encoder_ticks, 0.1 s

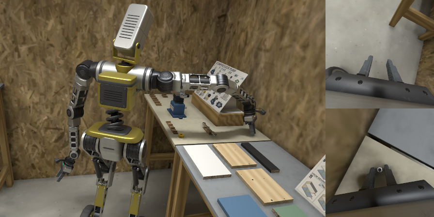R joints -62 103 14 46 108 -55 -101, 264 -782 817, -14 -35 -93, -92 39 0, 26. L joints 9 22 -121 29 44 -32 21, 20 411 367, -23 46 -86, 83 56 8, 40. Torso joints 362. Base. Camera -1180 -389 1448, 92 12 -36, 17 -98 11
1338,3223,2206,2569,3278,1417,903,26,2149,2293,676,2374,2550,1680,2286,40,362,0,0,2048

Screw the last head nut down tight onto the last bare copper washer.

1329,3225,2210,2563,3286,1414,896,26,2149,2293,676,2374,2550,1680,2286,40,362,0,0,2048
